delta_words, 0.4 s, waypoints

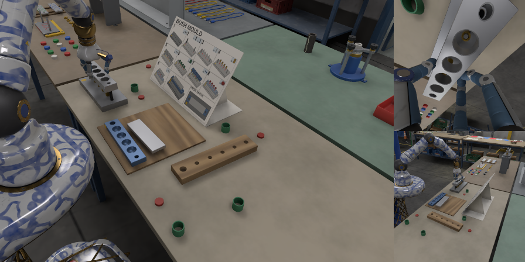R -396 609 1054, -8 99 13, -81 1 -59, 30, tips 0 -55 146, 4 7 144, -2 6 146. Base. Camera 707, 2 64 76, 100 -3 0

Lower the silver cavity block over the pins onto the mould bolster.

R right 1 down 17 near 1 tipaway 1 tipright 1 open 10t500543488i466477462m535475456 B500500500
